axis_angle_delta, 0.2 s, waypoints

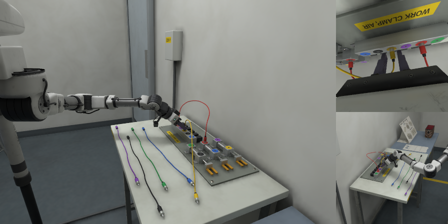R 878 146 919, 72 -1 -69, 0 100 -2, 28. Base. Camera 431 -699 1335, 37 87 -33, 92 -38 1

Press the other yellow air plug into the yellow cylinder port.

position: -0.7 0.1 0.7
base: 0.0 0.0 0.0
